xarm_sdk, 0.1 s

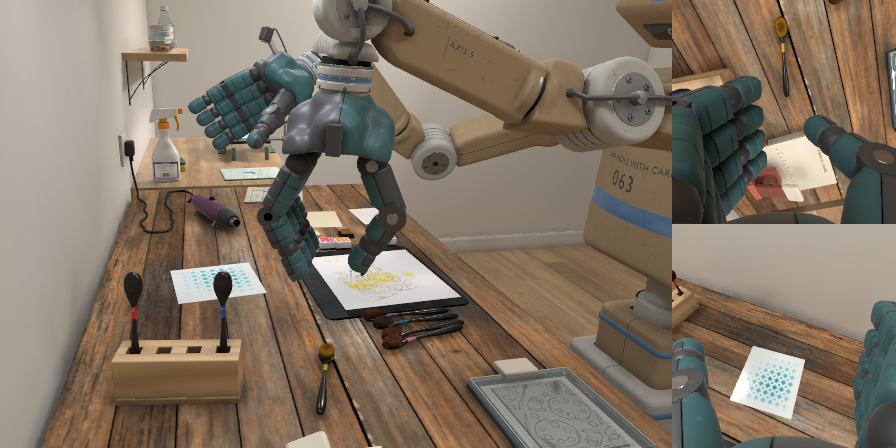R 837 -203 273, 78 32 -53, 38 -92 1, 156, tips 0 -97 180, 43 93 184, 14 93 184, -14 93 184, -43 93 184. L 757 243 200, 5 -1 -100, -94 34 -5, 40, tips 0 34 180, 43 -31 183, 14 -31 183, -14 -31 183, -43 -31 183. Camera 904 857 433, -23 -92 -30, -97 23 3
right.set_servo_cartesian([837.5, -202.6, 273.3, 179.4, -57.7, 23.1])
right.set_gripper_position(850)
right.move_thumb(0.0, -96.6, 180.4)
right.move_index(42.7, 92.7, 183.6)
right.move_middle(14.2, 92.7, 183.6)
right.move_ring(-14.2, 92.7, 183.6)
right.move_little(-42.7, 92.7, 183.6)
left.set_servo_cartesian([757.3, 243.3, 200.2, -177.1, 0.4, -109.7])
left.set_gripper_position(215)
left.move_thumb(0.0, 34.1, 180.2)
left.move_index(42.7, -31.3, 183.4)
left.move_middle(14.2, -31.3, 183.4)
left.move_ring(-14.2, -31.3, 183.4)
left.move_little(-42.7, -31.3, 183.4)

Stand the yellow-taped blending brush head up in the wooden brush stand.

right.set_servo_cartesian([837.7, -202.6, 273.5, 179.4, -57.7, 23.0])
right.move_thumb(0.0, -96.8, 180.1)
right.move_index(42.7, 93.1, 183.4)
right.move_middle(14.2, 93.1, 183.4)
right.move_ring(-14.2, 93.1, 183.4)
right.move_little(-42.7, 93.1, 183.4)
left.set_servo_cartesian([754.9, 234.1, 185.2, -177.2, 0.4, -109.3])
left.set_gripper_position(219)
left.move_thumb(0.0, 34.8, 180.1)
left.move_index(42.7, -31.4, 183.3)
left.move_middle(14.2, -31.4, 183.3)
left.move_ring(-14.2, -31.4, 183.3)
left.move_little(-42.7, -31.4, 183.3)
